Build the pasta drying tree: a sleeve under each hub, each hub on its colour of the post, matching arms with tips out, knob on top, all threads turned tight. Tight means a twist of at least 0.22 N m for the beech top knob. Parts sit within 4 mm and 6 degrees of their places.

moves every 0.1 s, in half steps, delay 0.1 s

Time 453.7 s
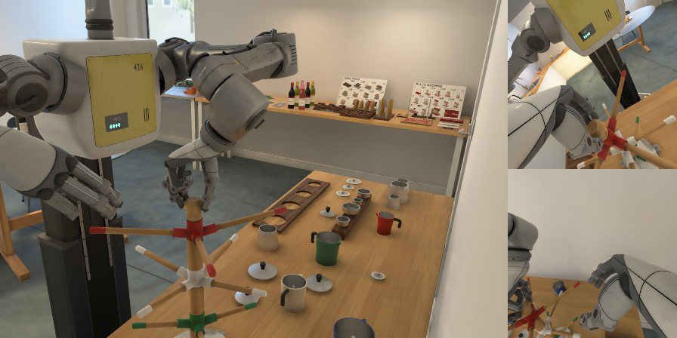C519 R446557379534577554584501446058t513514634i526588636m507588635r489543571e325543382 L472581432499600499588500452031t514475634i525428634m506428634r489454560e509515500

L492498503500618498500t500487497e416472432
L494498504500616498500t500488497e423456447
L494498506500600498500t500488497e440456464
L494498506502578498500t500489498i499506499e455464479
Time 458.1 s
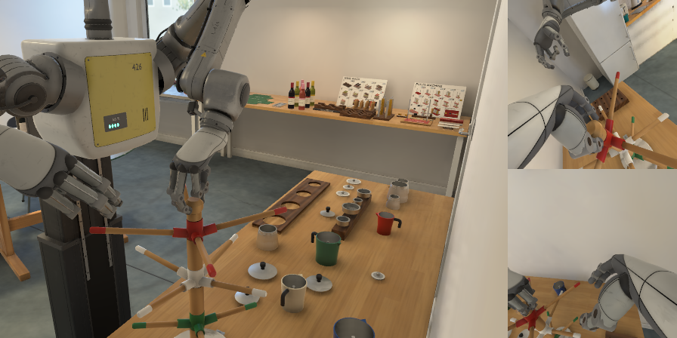C519 R445556380534577554584501446058t513514634i526588636m507588635r489543571e325543382 L470581432500600501552499586031t514476634i525430634m507428635r489456567e495467512

L506496498498586500500t501483497r500499497e605684521
L502496496498582502500t501484497r500499497
L496498498498570502500t501486497i499504499r500499497e518600477
L496498498500550502500t501486497
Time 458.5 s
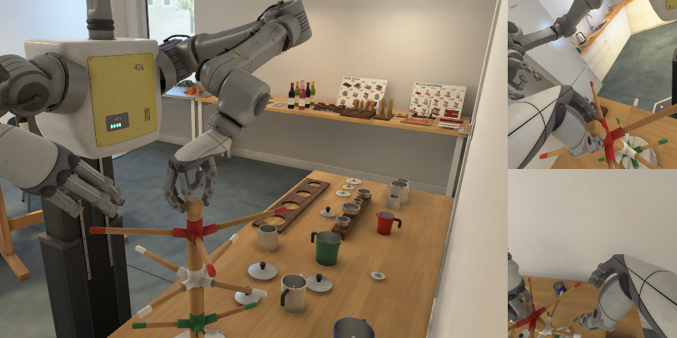C519 R446556380534577554584501446058t513514634i526588636m507588635r489543571e325544382 L471581433501600500590499543031t514475634i526429634m507426635r489455563e518500519

L496496498500526502500t501486497r500499498
Lt501485497i499503500r500499499
Lt501485497
Lt501485497
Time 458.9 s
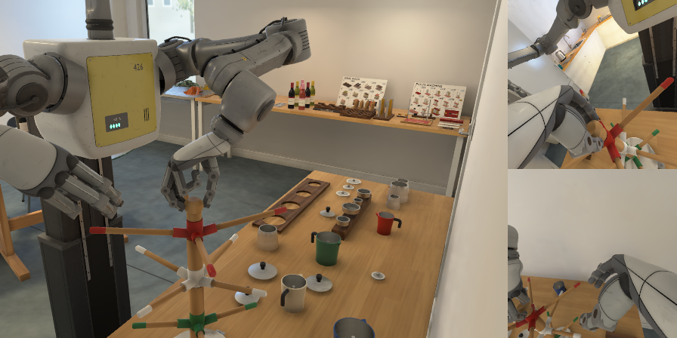C519 R446556380534577554584501446058t513514634i526588636m507588635r489543571e325543382 L471581433500600500598500522031t514475634i525430634m507427635r489454560e519508516

Lt502477494i499507498m499509497r500500501
Lt504463486i498514495m499516493
L496498498498506500500t505456481i498517493m499519491
L496498496498522500500t506454481i498519493m499521491
L496496496498540500500t505455481e482524465
